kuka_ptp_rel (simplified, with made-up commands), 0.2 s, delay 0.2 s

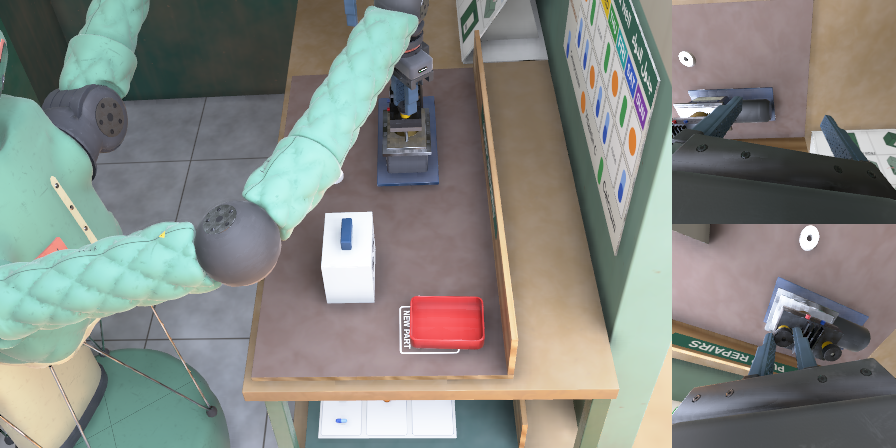R joints 107 -11 -83 69 -76 98 -148, 684 387 192, 0 1 -100, -77 64 1, 25. L joints 16 113 -1 111 117 -96 19, 534 619 237, 0 0 -100, 0 100 0, 110. Torso joints 474. Camera 1005 -724 1125, -27 62 -73, 95 31 -9

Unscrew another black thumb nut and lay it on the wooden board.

R: PTP_REL {A1 -0.02, A2 0.00, A3 0.04, A4 0.00, A5 -0.04, A6 0.02, A7 -0.61}
R: GRIP(0.4)
